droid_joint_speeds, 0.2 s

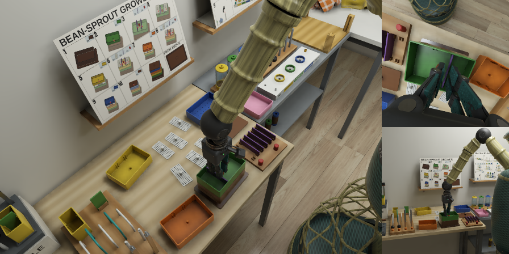R joints 140 -11 24 111 -16 -30 65, 635 50 924, -1 -2 -100, 43 90 -2, 14. Torso joints 641. Base. Camera 518 550 1767, 23 -59 -77, -96 -26 -8

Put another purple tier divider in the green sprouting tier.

[0.15, 0.19, -0.04, 0.25, -0.13, 0.05, 0.03, 0.87, 0.002, 0.000, 0.000, 0.00]
